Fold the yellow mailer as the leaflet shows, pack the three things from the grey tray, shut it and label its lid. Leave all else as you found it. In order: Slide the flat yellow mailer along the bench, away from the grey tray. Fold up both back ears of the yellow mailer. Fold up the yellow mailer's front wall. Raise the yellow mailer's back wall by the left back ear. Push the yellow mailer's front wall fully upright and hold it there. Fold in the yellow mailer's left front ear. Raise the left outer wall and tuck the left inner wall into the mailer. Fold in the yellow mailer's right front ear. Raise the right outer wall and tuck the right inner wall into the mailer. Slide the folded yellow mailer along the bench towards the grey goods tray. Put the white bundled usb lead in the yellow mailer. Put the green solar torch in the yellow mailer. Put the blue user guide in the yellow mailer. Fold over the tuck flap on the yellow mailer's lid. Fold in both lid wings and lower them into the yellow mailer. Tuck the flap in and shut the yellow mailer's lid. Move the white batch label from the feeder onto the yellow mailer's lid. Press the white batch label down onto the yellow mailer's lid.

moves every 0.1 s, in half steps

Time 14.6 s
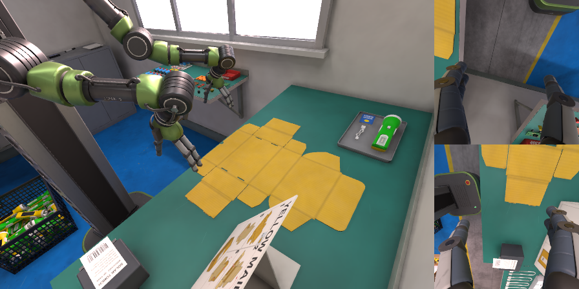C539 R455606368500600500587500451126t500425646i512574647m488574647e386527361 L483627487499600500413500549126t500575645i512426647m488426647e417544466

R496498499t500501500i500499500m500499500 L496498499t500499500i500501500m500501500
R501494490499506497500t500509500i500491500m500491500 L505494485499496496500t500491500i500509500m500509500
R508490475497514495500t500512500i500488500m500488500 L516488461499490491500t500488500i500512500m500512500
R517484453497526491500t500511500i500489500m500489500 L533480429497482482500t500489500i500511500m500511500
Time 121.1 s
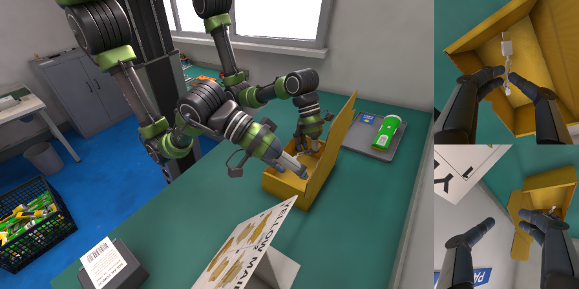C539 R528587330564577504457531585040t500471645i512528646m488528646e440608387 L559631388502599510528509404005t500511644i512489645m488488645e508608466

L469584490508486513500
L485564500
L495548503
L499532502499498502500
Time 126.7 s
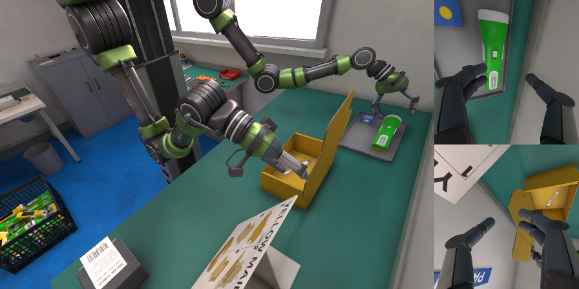C539 R529587330564577504457531585040t500471645i512528646m488528646e440608387 L649622420530591472567459438066t500542646i512459647m488459646e541597474

L498590499
L497590501
L497580501
L497562501
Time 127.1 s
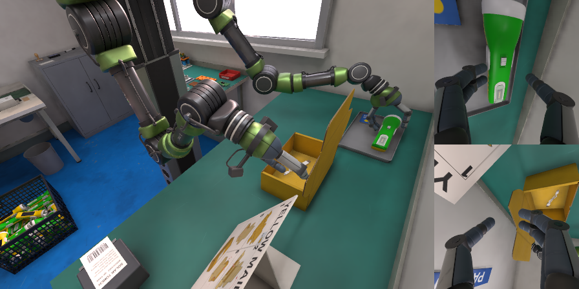C539 R529587330564577504457531585040t500471645i512528646m488528646e440608387 L650636420530591472567459438066t500542646i512459647m488459646e539598475

L497544501
L497526501
hold
hold
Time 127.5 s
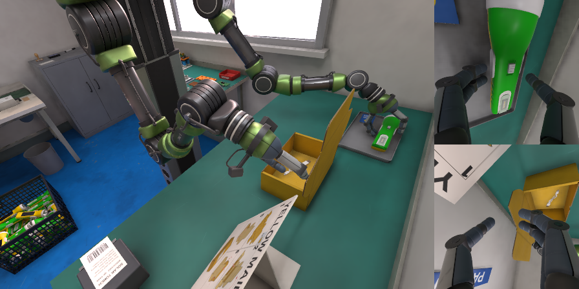C539 R529587330564577504457531585040t500471645i512528646m488528646e440608387 L649642420530591472567459438066t500542646i512459647m488459646e539598475

hold
hold
Lt500495500i500505500m500505500
hold
Lt500495500i500505500m500505500
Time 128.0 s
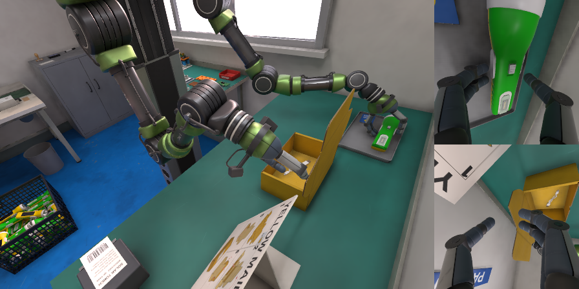C539 R529587330564577504457531585040t500471645i512528646m488528646e440608387 L649642420530591472567459438058t500538646i512463647m488463646e539599475

Lt500495500i500505500m500505500
Lt500495500i500505500m500505500
Lt500495500i500505500m500505500
Lt500495500i500505500m500505500
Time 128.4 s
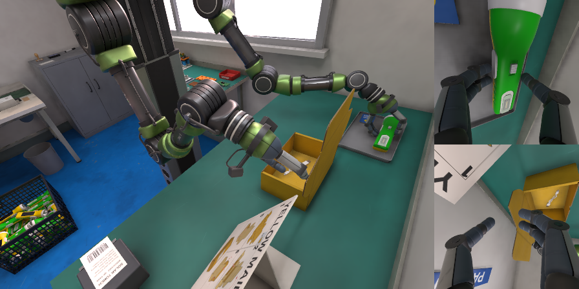C539 R529587330564577504457531585040t500471645i512528646m488528646e440608387 L649642420530591472567459438050t500533646i512467647m488467647e539599475

Lt500494500i500505500m500505500
Lt500499500i500501500m500501500
Lt500491498i500507499m500506499
Lt500483495i500513497m500512497
Lt500477492i500518495m500517495
Lt500479493i500518495
Lt500479493i500519495m500518496
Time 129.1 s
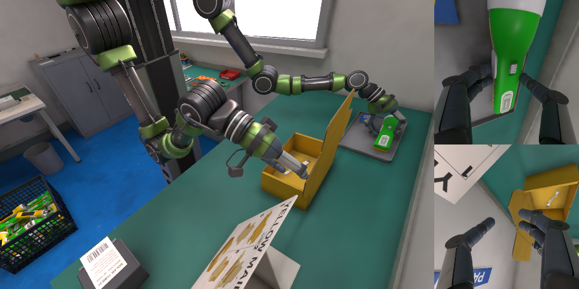C539 R529587330564577504457531585040t500471645i512528646m488528646e440608387 L650642420530591472567459438043t500529645i512469647m488470646e539599475

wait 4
L498484499
L498470499503502499500
L496458499509510497500
L490456499518520495500
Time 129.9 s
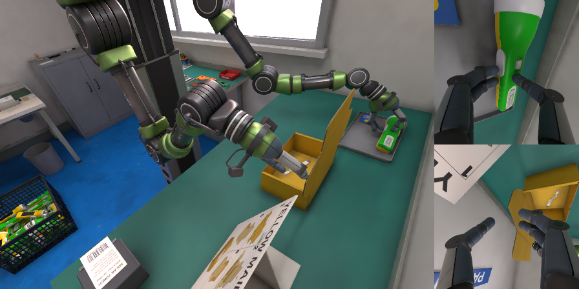C539 R529587330564577504457531585040t500471645i512528646m488528646e440608387 L649639420530592473566460437014t500514640i512482644m488483644e539598475

L486462498532536491500t500495500i500506499m500505499
L482468498542548488500t500498502i500503501m500503501
L480474498548556486500t500498502i500503501m500503501
L481482500542552486500t500510506i500493504m500493504
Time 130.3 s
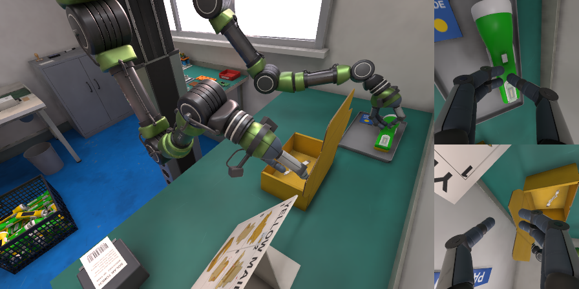C539 R529587330564577504457531585040t500471645i512528646m488528646e440608387 L647634420530594485548471417003t500508640i512488643m488488644e541597473

Lt500505505i500498503m500499503
L493492502514518496500t500503504i500499503
L497496501504506499500t500498501m500503501
Lt500496500i500504500m500505500
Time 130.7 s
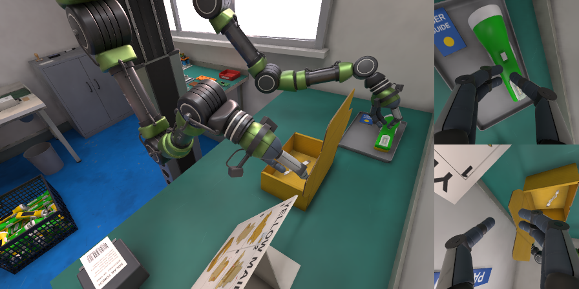C539 R529587330564577504457531585040t500471645i512528646m488528646e440608387 L646633420532594492534480408010t500513645i512486647m488486647e542596472

Lt500495500i500505500m500505500
Lt500495500i500505500m500505500
Lt500501500i500499500m500499500
L498496499499496502500t500513500i500489500m500489500
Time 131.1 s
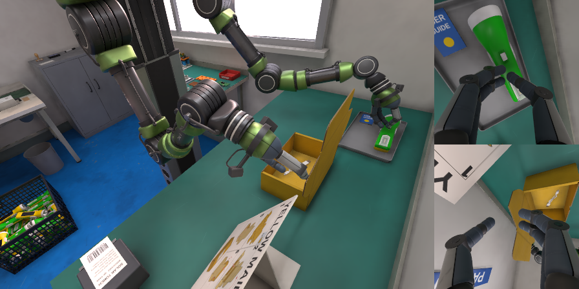C539 R529587330564577504457531585040t500471645i512528646m488528646e440608387 L646633420532594492534480408001t500509645i512490647m488491647e542596472

L500496500499492504500t500522500i500480500m500480500
L503496499498486508500t500525500i500477500m500478500
L504496499494480511500t500523500i500477500m500477500
L507496498494476513500i500485500
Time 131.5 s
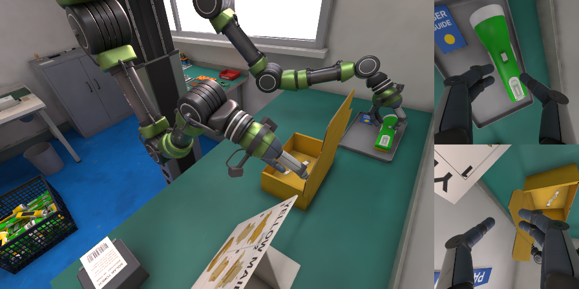C539 R529587330564577504457531585040t500471645i512528646m488528646e440608387 L647632420529595492540480410049t500534646i512468647m488469647e543595471

L507494498494474513500
L507494498494474513500
L507494498494474513500
L507496498493474515500m500499500
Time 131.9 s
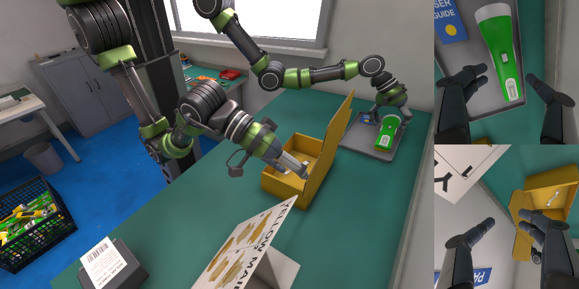C539 R529587330564577504457531585040t500471645i512528646m488528646e440608387 L648632419523597493554481418065t500542646i512460647m488460647e545593470

L507494498493474515500
L507494498493474515500
L506496500494474513500
L506496500494476513500
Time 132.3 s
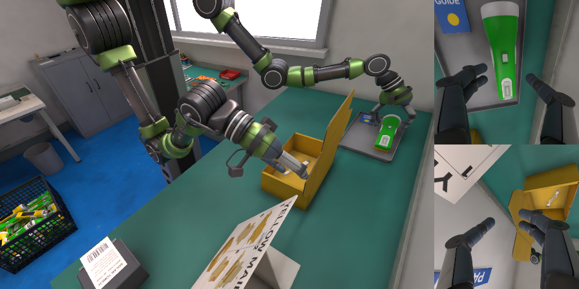C539 R529587330564577504457531585040t500471645i512528646m488528646e440608387 L649632419517598492566483427065t500542646i512460647m488460647e548590469

L506498500496478511500
L504502499497482510500
L503508499498486508500
L500514500
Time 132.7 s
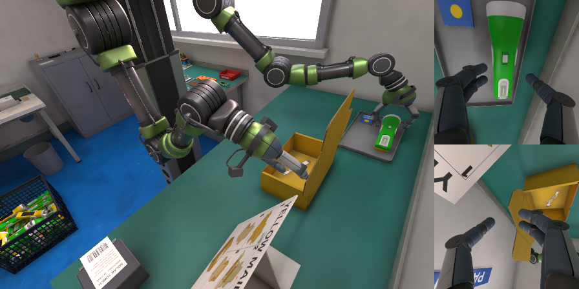C539 R529587330564577504457531585040t500471645i512528646m488528646e440608387 L650632419512599491575486435065t500542646i512460647m488460647e550588468

L500518500
L497522501
L497524501
L497530501
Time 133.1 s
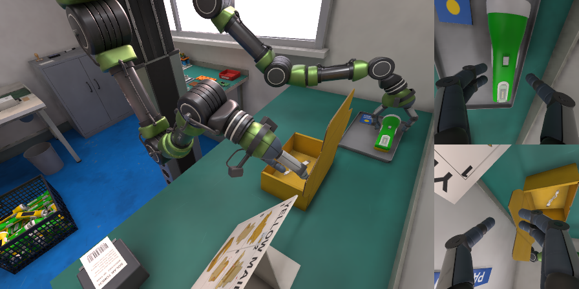C539 R529587330564577504457531585040t500471645i512528646m488528646e440608387 L650636419511599491576486437065t500542646i512460647m488460647e550588468

L497534501
L497532501
L497530501
L497520501
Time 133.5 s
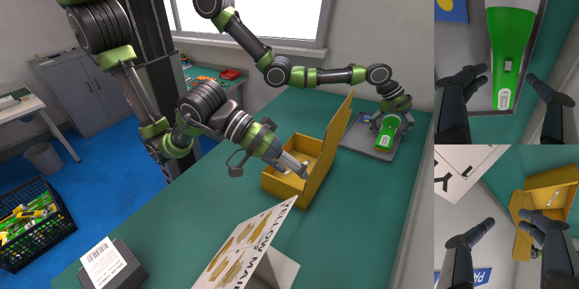C539 R529587330564577504457531585040t500471645i512528646m488528646e440608387 L650641419511599491576486437065t500542646i512460647m488460647e550588468

hold
hold
hold
Lt500498500i500502500m500502500
L498498499t500495500i500505500m500505500
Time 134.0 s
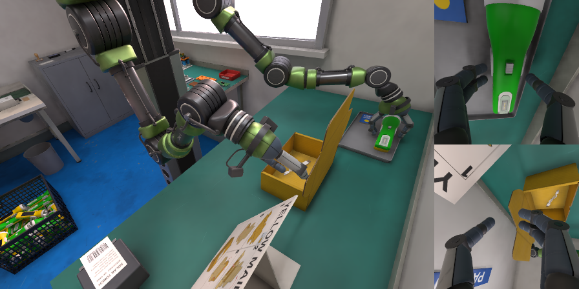C539 R529587330564577504457531585040t500471645i512528646m488528646e440608387 L650643419511599491576486436064t500541646i512460647m488460647e550588468

hold
Lt500495500i500505500m500505500
Lt500495500i500505500m500505500
Lt500495500i500505500m500505500
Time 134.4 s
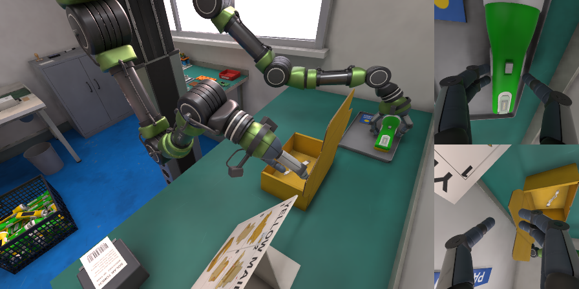C539 R529587330564577504457531585040t500471645i512528646m488528646e440608387 L650643419511599491576486436052t500535646i512466647m488466647e550588468

Lt500495500i500505500m500505500
Lt500495500i500506500m500505500
Lt500499500i500501500m500505500
Lt500492498i500506499m500505499
Lt500482495i500513497m500512497
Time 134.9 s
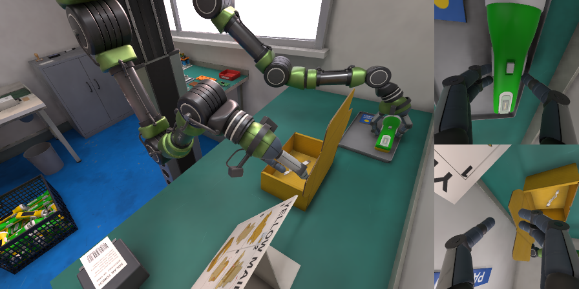C539 R529587330564577504457531585040t500471645i512528646m488528646e440608387 L650643419511599491576486436047t500533646i512469647m488469647e550588468

Lt500473490i500520494m500519494
Lt500474491i500521494m500520494
Li500522494m500522494
Li500523493
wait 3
L497484501
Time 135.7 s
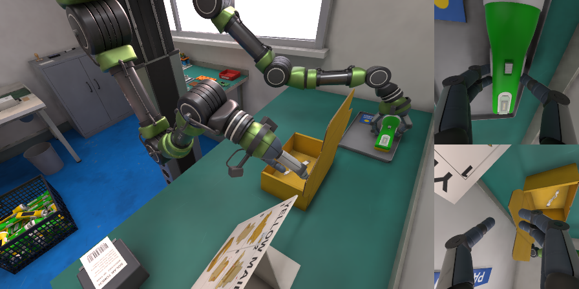C539 R529587330564577504457531585040t500471645i512528646m488528646e440608387 L650643419511599491576486436044t500530644i512469647m488469647e550588468

L497470501
L493458502507510498500
L489454501514522494500
L481460500526540491500
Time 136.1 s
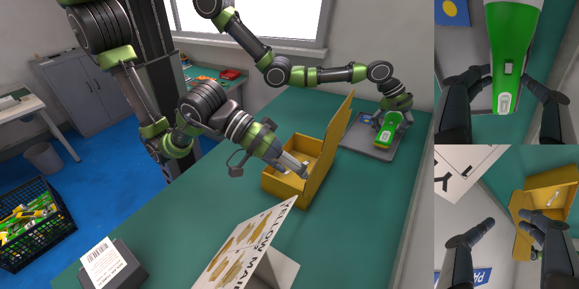C539 R529587330564577504457531585040t500471645i512528646m488528646e440608387 L650637419512599495572488431044t500530644i512469647m488469647e550588468

L477470501535554490500
L474478502539564489500
L474484504542568488500
L473486506539570489500
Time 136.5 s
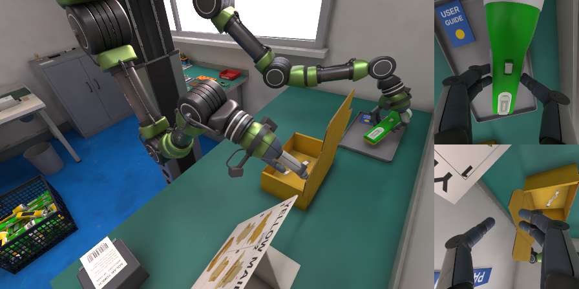C539 R529587330564577504457531585040t500471645i512528646m488528646e440608387 L646634420519598511544501410044t500530644i512469647m488469647e549588466

L472490508539572489500
L474490509537572491500
L477492507535574490500
L477494507532574491500
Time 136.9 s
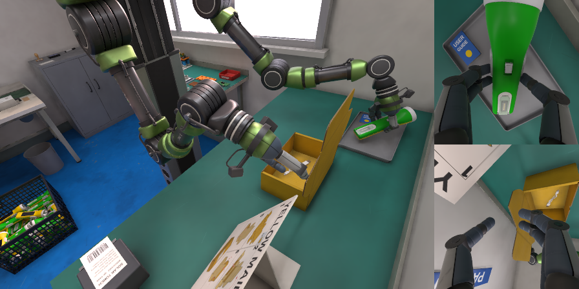C539 R529587330564577504457531585040t500471645i512528646m488528646e440608387 L643633421530593520506519402044t500530644i512469647m488469647e547589465

L477496507532574493500
L475500507530574493500
L475500507529576494500
L473502506527576494500
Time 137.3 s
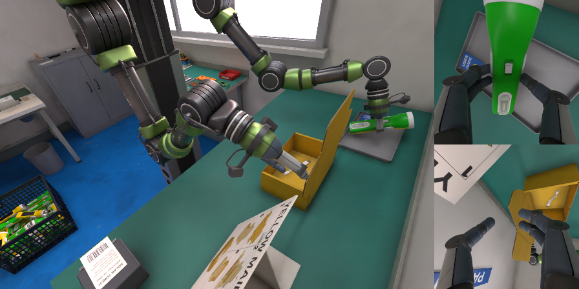C539 R529587330564577504457531585040t500471645i512528646m488528646e440608387 L639633422542588520468535412044t500530644i512469647m488469647e545591465

L474502504525578493500
L470506503525578493500
L468506502523578493500
L464508501523578495500
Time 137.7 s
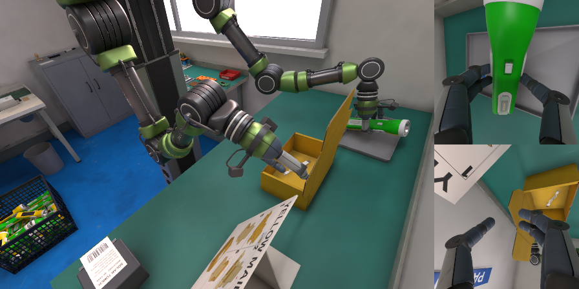C539 R529587330564577504457531585040t500471645i512528646m488528646e440608387 L635634423552584511437547438044t500530644i512469647m488469647e542594466

L461508503521578494500
L460508502521578494500
L457508503519578491500
L455506503520578490500
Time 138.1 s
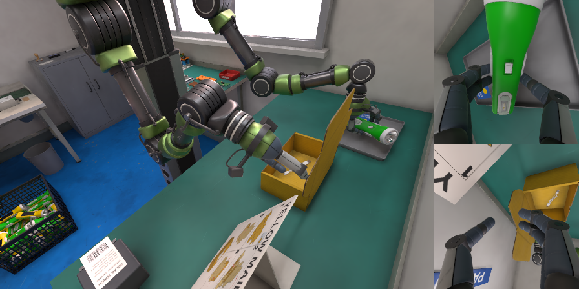C539 R529587330564577504457531585040t500471645i512528646m488528646e440608387 L629636422557582497420555476044t500530644i512469647m488469647e537598468

L451504501521578488500
L449502503521578488500
L445500502521576486500
L442498503521576486500
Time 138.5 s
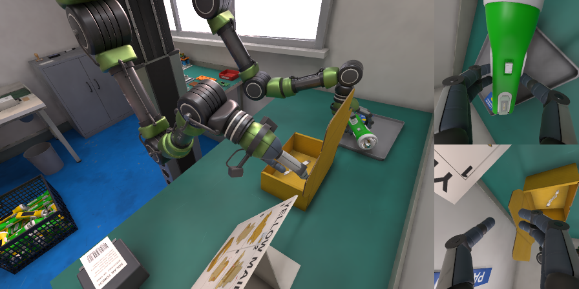C539 R529587330564577504457531585040t500471645i512528646m488528646e440608387 L622637422558579481422561516044t500530644i512469647m488469647e530602470

L441494502522576484500
L440492504522576482500
L437490506524576482500t500476493m500523493
L433488506527576481500
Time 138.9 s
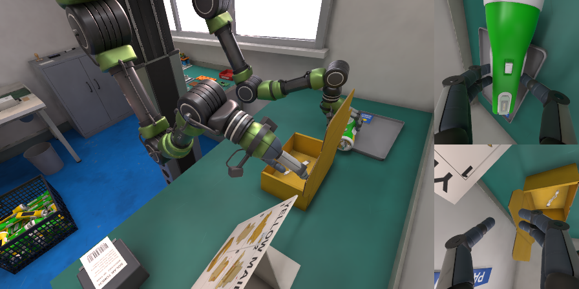C539 R529587330564577504457531585040t500471645i512528646m488528646e440608387 L613636422555577468440563549044t500530644i512469647m488469647e522607474

L433484506527574481500
L431482508529574482500
L432480508531572482500
L431480508533572481500
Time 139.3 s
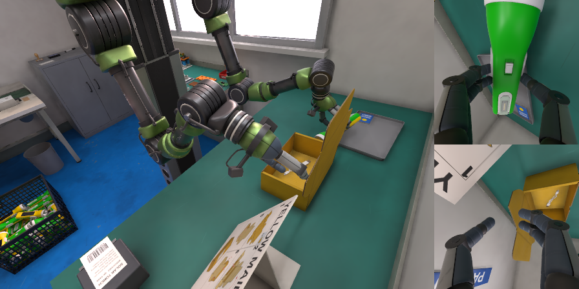C539 R528587330564577504457531585040t500471645i512528646m488528646e440608387 L601633423547578458476556579044t500530645i512469647m488470647e513610477

L432478508533572481500
L433476506535572482500
L435474507537570482500
L436472505538570480500
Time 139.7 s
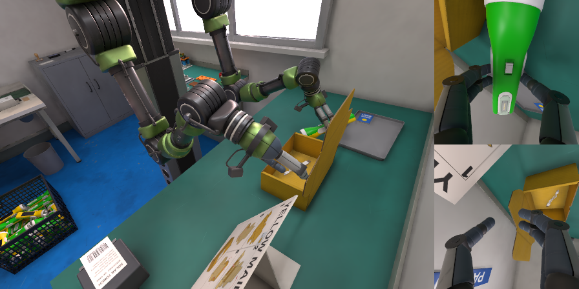C539 R528587330564577504457531585040t500471645i512528646m488528646e440608387 L591630424538582457515540590044t500530645i512469647m488470647e506612480

L437470501538570480500
L440470498540568481500
L442468492540568481500
L443468486540568481500
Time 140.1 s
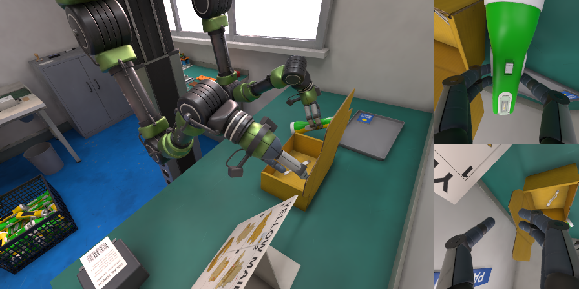C539 R528587330564577504457531585040t500471645i512528646m488528646e440608387 L581625423531587462552518584044t500530645i512469647m488470647e500613483

L446466479540568481500
L446468471540568479500
L448468465538568478500
L449468457536570478500
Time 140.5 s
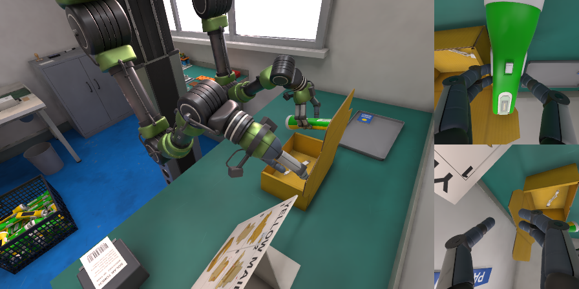C539 R528587330564577504457531585040t500471645i512528646m488528646e440608387 L573621418528591471580494560044t500530645i512469647m488470647e497613484

L451468449536570478500
L452472441535570475500
L453474435535568475500
L452480426534568473500
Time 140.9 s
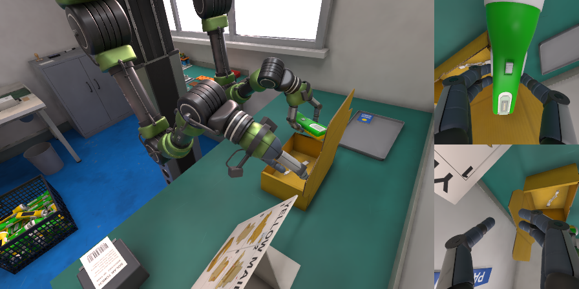C539 R528587330564577504457531585040t500471645i512528646m488528646e440608387 L566616409530593478594475522044t500530645i512469647m488470647e496613483

L454484419532568472500
L455494410528570471500
L455504402524572470500
L460524395522572471500
